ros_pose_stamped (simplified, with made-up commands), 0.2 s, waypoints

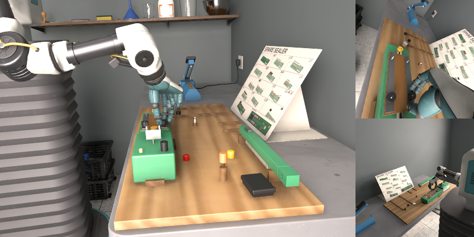R 460 -356 92, -1 -1 -100, 60 80 -1, 24, tips 15 27 124, 24 66 125, 6 66 125, -10 40 66, -21 39 59. Base. Camera 377 -1151 315, 15 95 -27, 99 -17 -5
pose: {position: {x: 0.4600, y: -0.3562, z: 0.0923}, orientation: {x: -0.316, y: -0.949, z: 0.004, w: 0.001}}
gripper: {position: 0.0242}
thumb: {thumb_x: 0.0146, thumb_y: 0.0270, thumb_z: 0.1242}
index: {index_x: 0.0237, index_y: 0.0662, index_z: 0.1252}
middle: {middle_x: 0.0064, middle_y: 0.0662, middle_z: 0.1254}
ring: {ring_x: -0.0099, ring_y: 0.0402, ring_z: 0.0662}
little: {little_x: -0.0211, little_y: 0.0392, little_z: 0.0592}
base: {forward: 0.0000, left: 0.0000, turn_left: 0.000}

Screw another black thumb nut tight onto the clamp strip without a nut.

pose: {position: {x: 0.4609, y: -0.3557, z: 0.0915}, orientation: {x: -0.112, y: -0.994, z: 0.000, w: -0.001}}
gripper: {position: 0.0189}
thumb: {thumb_x: 0.0146, thumb_y: 0.0320, thumb_z: 0.1242}
index: {index_x: 0.0237, index_y: 0.0612, index_z: 0.1252}
middle: {middle_x: 0.0064, middle_y: 0.0612, middle_z: 0.1254}
ring: {ring_x: -0.0100, ring_y: 0.0401, ring_z: 0.0654}
little: {little_x: -0.0216, little_y: 0.0393, little_z: 0.0587}
base: {forward: 0.0001, left: -0.0001, turn_left: 0.000}
